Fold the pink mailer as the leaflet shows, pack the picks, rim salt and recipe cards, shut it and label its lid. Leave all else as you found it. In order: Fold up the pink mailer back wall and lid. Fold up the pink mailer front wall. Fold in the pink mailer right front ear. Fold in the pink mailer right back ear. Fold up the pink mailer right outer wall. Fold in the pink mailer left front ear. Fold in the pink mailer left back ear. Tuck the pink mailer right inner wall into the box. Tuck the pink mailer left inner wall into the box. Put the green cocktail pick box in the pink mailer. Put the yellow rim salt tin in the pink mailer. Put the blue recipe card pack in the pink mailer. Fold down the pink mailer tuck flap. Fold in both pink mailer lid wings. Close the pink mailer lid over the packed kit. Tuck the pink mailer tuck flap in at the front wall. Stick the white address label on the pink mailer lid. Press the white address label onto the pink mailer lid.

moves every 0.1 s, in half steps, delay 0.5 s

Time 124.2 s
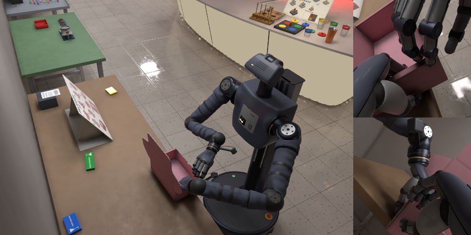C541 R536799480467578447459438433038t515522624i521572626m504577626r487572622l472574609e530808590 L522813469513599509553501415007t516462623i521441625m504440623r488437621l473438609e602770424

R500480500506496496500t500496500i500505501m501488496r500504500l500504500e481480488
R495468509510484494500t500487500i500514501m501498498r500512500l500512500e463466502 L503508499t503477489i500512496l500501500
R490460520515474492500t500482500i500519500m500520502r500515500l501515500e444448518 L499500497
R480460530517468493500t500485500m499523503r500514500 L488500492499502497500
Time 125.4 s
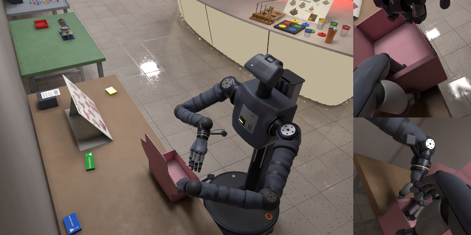C541 R530787490489589456481455413070t515503624i521590625m504587626r487591622l473591609e511784604 L517813465515598509550500413005t515460623i520441625m504440624r488438621l472439609e596768427

R475470588521524495500 Lt500501500i500499500m500499500r500499500l500499500
R478470588522528493500 Lt500502500i500498500m500497500r500497500l500497500
R476472587523528494500 L501498498t500503500i500497500m500496500r500495500l500495500
R475472586522528496500 L501482498t500504500i500496500m500495501r500495500l500495500
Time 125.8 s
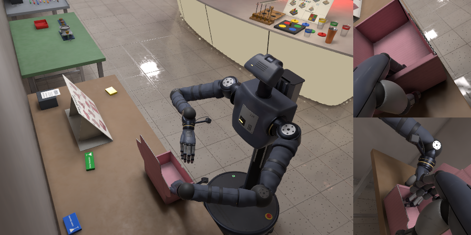C541 R520783504499594465496465406072t515503624i521590625m504590626r487591622l473589609e508769621 L510813462515598508546500411004t516460623i520441625m504441624r488439621l472440609e589767431

R474470586522528496500 L500462500499500502500t500515501i500489500m500487501r500489501l500487500
R474470588523528494500 L501444503496500507500t500516501i500489500r500489501
R476474582521526495500 L504432502494500512500i501491500m500493501r500493501l500491500
R485484551513518497500 L511422501491496518500r500498500l500496500e531464469
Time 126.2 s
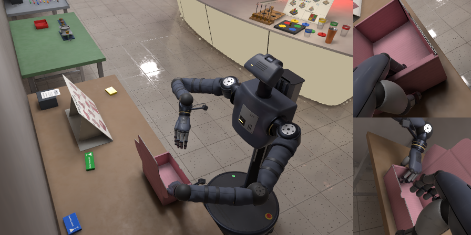C541 R514776524498598480478480404072t515503624i521590625m504591626r487591622l473589609e511759634 L509813461515598508546500411009t515462623i520439626m504439624r488437621l473438609e588767431

L520422501490490520500t500503500
R498498499 L536436500493480514500
L547454499497470505500
L555466501499466502500m500499500
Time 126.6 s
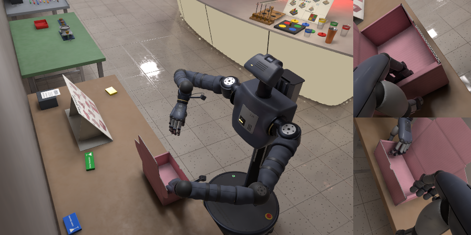C541 R509770543499600496459496409072t515503624i521590625m504591626r487591622l473589609e516751643 L509804461512599506546500411034t515476624i520428626m504426625r488426622l473426609e590763429

L555470501500466500500
L555472501501464498500
L554472500501464498500
L555472499500466500500
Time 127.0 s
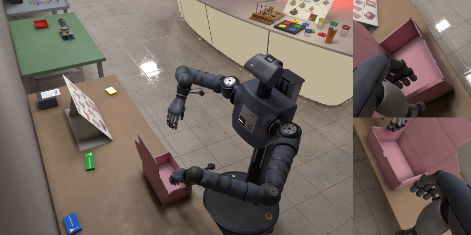C541 R507769547500600500454500411072t515503624i521590625m504591626r487591622l473589609e516750644 L514789461500600500556500417040t515480624i521425626m504426626r488425622l473423609e601757421

L556472499500466500500
L556472499500464500500
L555472501500464500500
L554474500503466499500
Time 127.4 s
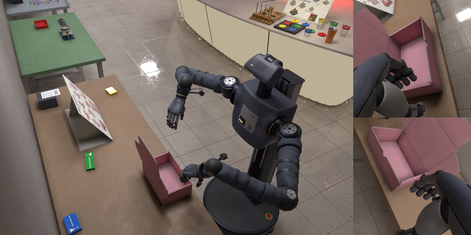C541 R507769547500600500454500411072t515503624i521590625m504591626r487591622l473589609e516750644 L526783461500600499576499435040t515480624i521425626m504425626r488425622l473423609e615754415

L554472500503466499500
L555472499501464498500
L552474499498466499500
L531484500498480499500
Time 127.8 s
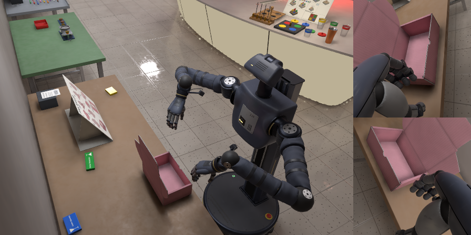C541 R507769547500600500454500411072t515503624i521590625m504591626r487591622l473589609e516750644 L538776461500600499590500457040t515480624i521425626m504425626r488425622l473423609e628750413

L511496501
hold
hold
R502500501
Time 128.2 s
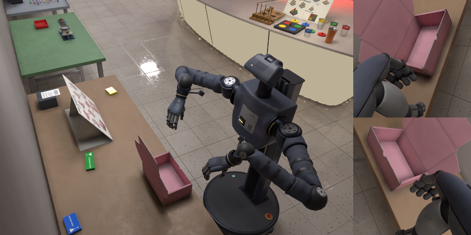C541 R507769547500600500454500411072t515503624i521590625m504591626r487591622l473589609e516750644 L550771461500600500598500482040t515480624i521425626m504425626r488425622l473423609e638746413

hold
L502498501
L502496501
L502498501
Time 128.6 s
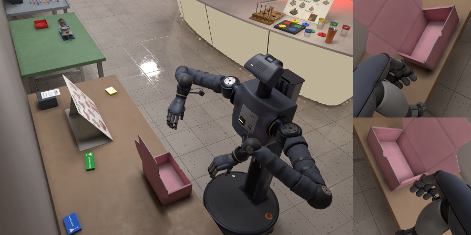C541 R507769547500600500454500411072t515503624i521590625m504591626r487591622l473589609e516750644 L553769461500600499599500487040t515480624i521425626m504425626r488425622l473423609e639746413

hold
R500500500
hold
R500498500e501492503 L500496500e504492500
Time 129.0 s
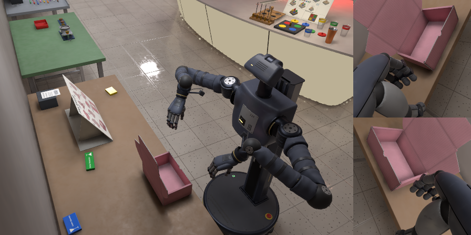C541 R508769547500600500454500411072t515503624i521590625m504591626r487591622l473589609e516750644 L553769461500600499599500487040t515480624i521425626m504425626r488425622l473423609e639745413

R500488500e501482503 L500488500e504482500
R500476500e500474500 L500476500e502474501
R500464500e500464500 L500464500e500466500
R500454500e499458497 L500454500e498458499
R500446500e497454496 L502446501e498454499
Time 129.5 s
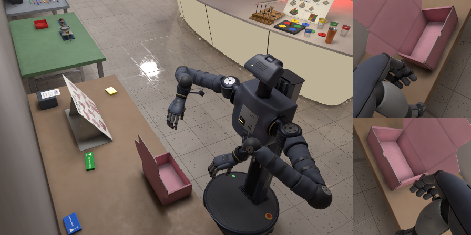C541 R508769547500600500454500411072t515503624i521590625m504591626r487591622l473589609e516750644 L553769461500600499599500487040t515480624i521425626m504425626r488425622l473423609e639745413

R502452501e499456497 L500452500e500456500
R502456501e500456500 L500456500e500456500
R500458500e500458500 L500458500e500458500
R500458500e500456500 L500458500e500458500
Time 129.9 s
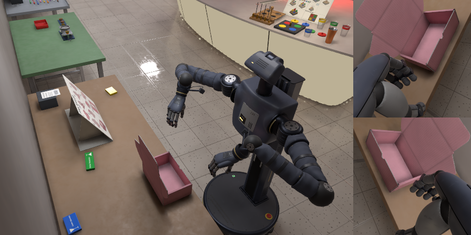C541 R507763547500600500454500411072t515503624i521590625m504591626r487591622l473589609e516743644 L553763461500600499599500487040t515480624i521425626m504425626r488425622l473423609e639737413

R500462500e500460500 L500462500e502462501
R500462500e500462500 L500462500e502462501
R500460500e500460500 L500460500e502458501
R500460500e500460500 L500460500e502460501
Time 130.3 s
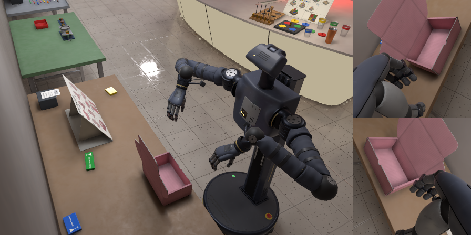C541 R508752547500600500454499411072t515503624i521590625m504591626r487591622l473589609e516733644 L553752461500600499599500487040t515480624i521425626m504425626r488425622l473423609e638728413

R500458500e500458500 L500458500e500460500
R500456500e500456500 L502456501e500456500
R500462500e502458501 L502462501e503458499
R502474501e503464504 L500472500e505466503
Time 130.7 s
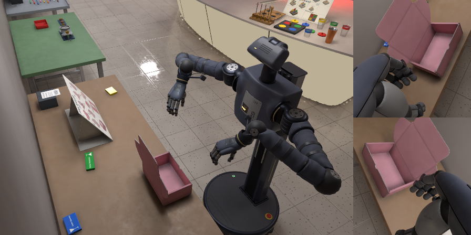C541 R507743547500600500454500411072t515503624i521590625m504591626r487591622l473589609e516724644 L553743461500600499599500487040t515480624i521425626m504425626r488425622l473423609e638719413

R502486501e503478504 Le504480500
L500496500
hold
hold
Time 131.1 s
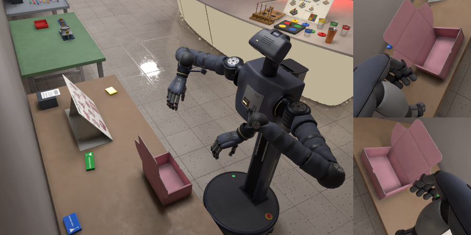C541 R507734547500600500454500411072t515503624i521590625m504591626r487591622l473589609e516715644 L553734461500600499599500487040t515480624i521425626m504425626r488425622l473423609e639710413

hold
B500500499
B500500492
B500500477
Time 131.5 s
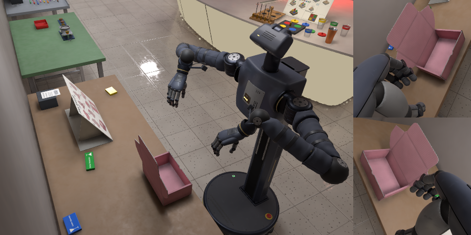C541 R508732547500600500454500411072t515503624i521590625m504591626r487591622l473589609e516712644 L553732461500600499599500487040t515480624i521425626m504425626r488425622l473423609e639707413

B500500461
B500500455
B500500461
B500500478
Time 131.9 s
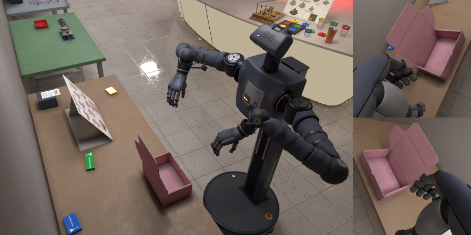C541 R508731548500600500453500412072t515503624i521590625m504591626r487591622l473589609e517712645 L552732462500600499599500486040t515480624i521425626m504425626r488425622l473423609e638707412

B504500494
B515500502
B528500502
R489504496 B541500501
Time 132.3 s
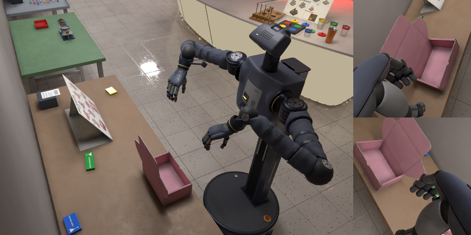C541 R508732562500600500443499418072t515503624i521590625m504591626r487591622l473589609e529712657 L542732471500600499597500475040t515480624i521425626m504425626r488425622l473423609e621707412

B551500500
B558500500
B561500500
B562500500
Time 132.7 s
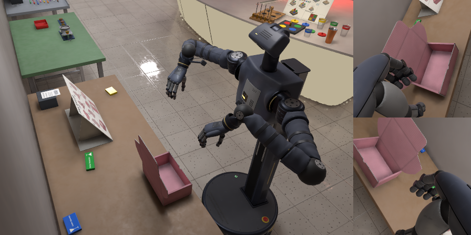C541 R504731561499600500442499418072t515503624i521590625m504591626r487591622l473589609e524712656 L537731470499600499597500474040t515480624i521425626m504425626r488425622l473423609e614707410

B560500500
B554500500
B546500500
B535500500
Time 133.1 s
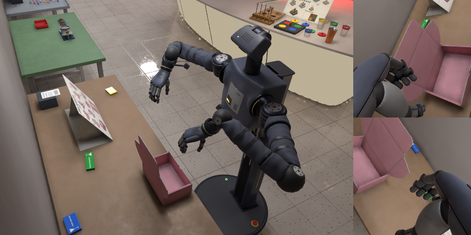C541 R479732553500600500442500418072t515503624i521590625m504591626r487591622l473589609e501712648 L513732461500600499597500474040t515480624i521425626m504425626r488425622l473423609e592707402

B523500500
hold
hold
hold
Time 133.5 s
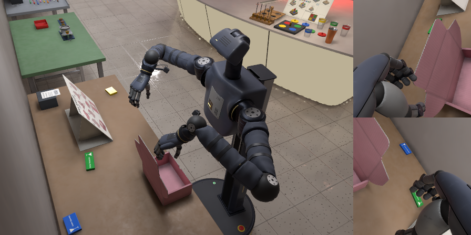C541 R456732544500600500442500418072t515503624i521590625m504591626r487591622l473589609e479712639 L490732453500600500597499474040t515480624i521425626m504425626r488425622l473423609e570707394

hold
hold
hold
hold
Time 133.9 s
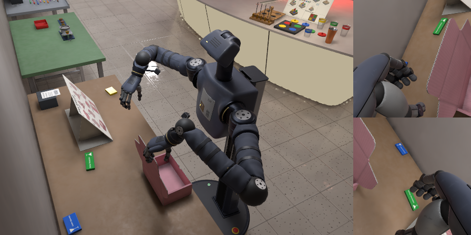C541 R452732542500600500442500418072t515503624i521590625m504591626r487591622l473589609e474712637 L485732451500600500597500474040t515480624i521425626m504425626r488425622l473423609e564707391

hold
R464498488500512500500i500501501l499504499
R423500471500524500500
R405502463500528500500i500501500
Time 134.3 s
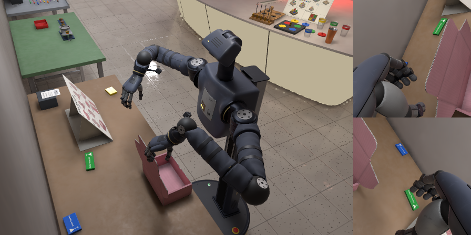C541 R452732543500600500442500418072t515503624i521590625m504591626r487591622l473589609e474712638 L485732451500600499597500474040t515480624i521425626m504425626r488425622l473423609e564707392

R403502462500528500500
R409502464500528500500
R412506467499528502500
R419528470501526503500
